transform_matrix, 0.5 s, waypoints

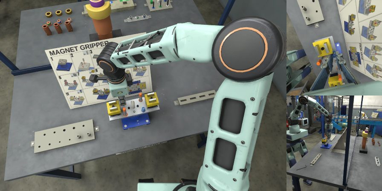R 420 240 132, 0 0 -100, 97 24 0, 13. Base. Camera 87 145 824, 46 1 -89, 1 -100 0
matrix: -0.240 0.971 0.002 0.420 0.971 0.240 -0.004 0.240 -0.005 0.001 -1.000 0.132; gripper: 0.013
base: 0.000 0.000 0.000

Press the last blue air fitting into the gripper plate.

matrix: -0.240 0.971 0.003 0.419 0.971 0.240 -0.004 0.240 -0.004 0.002 -1.000 0.126; gripper: 0.009
